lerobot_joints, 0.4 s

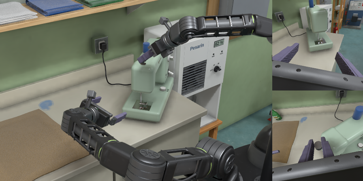R joints -30 18 20 93 126 -51 52, 559 95 328, 72 21 -66, 28 -96 -1, 23. L joints -78 -49 -87 102 2 61 77, 496 301 199, 44 -84 -33, -89 -36 -28, 110. Torso joints 527. Camera -505 941 935, 69 -53 -49, -60 -80 1
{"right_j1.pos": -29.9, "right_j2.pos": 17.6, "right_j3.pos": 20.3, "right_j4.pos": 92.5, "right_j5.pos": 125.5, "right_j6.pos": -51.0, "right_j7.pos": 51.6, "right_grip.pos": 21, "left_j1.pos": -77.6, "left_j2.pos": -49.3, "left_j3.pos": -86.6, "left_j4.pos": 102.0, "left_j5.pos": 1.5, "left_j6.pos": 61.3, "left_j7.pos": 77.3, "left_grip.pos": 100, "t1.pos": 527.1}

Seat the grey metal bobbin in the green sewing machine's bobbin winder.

{"right_j1.pos": -24.2, "right_j2.pos": 14.8, "right_j3.pos": 17.9, "right_j4.pos": 87.9, "right_j5.pos": 128.2, "right_j6.pos": -54.4, "right_j7.pos": 46.3, "right_grip.pos": 0, "left_j1.pos": -77.6, "left_j2.pos": -49.3, "left_j3.pos": -86.6, "left_j4.pos": 102.0, "left_j5.pos": 1.5, "left_j6.pos": 61.3, "left_j7.pos": 77.3, "left_grip.pos": 100, "t1.pos": 527.1}
